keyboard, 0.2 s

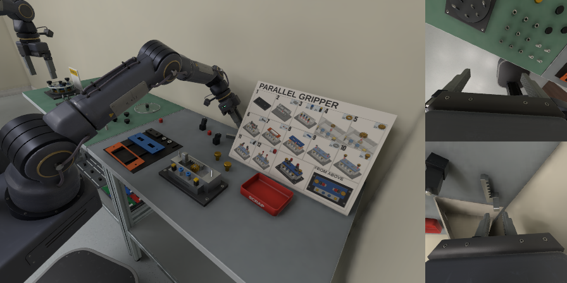R 133 421 823, 56 81 -18, 30 0 95, 26. L -689 264 905, 0 100 0, 94 0 -35, 110. Base. Camera 494, 2 53 85, 100 -4 0

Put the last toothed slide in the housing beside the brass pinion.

R> f22 w2
